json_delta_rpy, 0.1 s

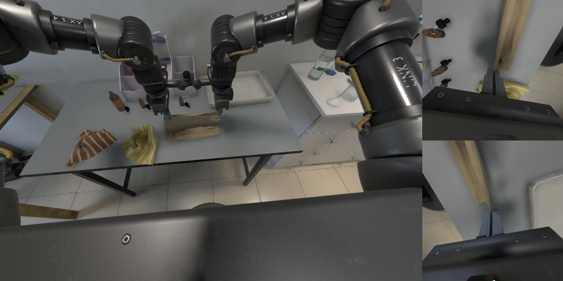R 541 -79 112, 7 0 -100, 100 1 7, 2. L 534 138 117, 7 0 -100, -100 -1 -7, 3. Base. Head -5 58. Camera 119 -6 559, 53 -5 -85, -9 -100 0

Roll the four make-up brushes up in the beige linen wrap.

{"right": {"grip": 0.00}, "left": {"position": {"x": -0.7, "y": 0.3, "z": 0.1}}}
